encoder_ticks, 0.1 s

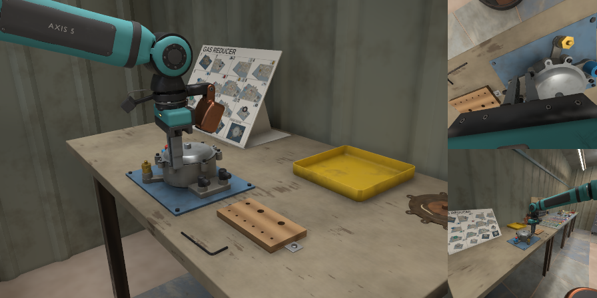R joints 14 2 107 0 72 4, 630 -144 83, 0 0 -100, 30 95 0, 13. Base. Camera 194 -791 383, 62 70 -34, 74 -67 -5
2206,2070,3265,2046,2864,2093,13,0,0,2048

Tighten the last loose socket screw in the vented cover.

2204,2065,3271,2047,2863,2094,13,0,0,2048
